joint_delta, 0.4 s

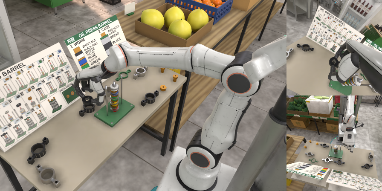R joints 7 -11 120 0 39 -12, 571 -9 196, 2 14 -99, 99 -15 0, 21, tips 23 38 154, 25 96 156, 9 64 89, -15 61 80, -31 59 72. Torso joints 406. Base. Camera 73 635 959, 27 -69 -67, -91 -41 6

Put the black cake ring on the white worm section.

R646538424661671060485t502515495i502485494m500499500r500500500l501500501 B500500500
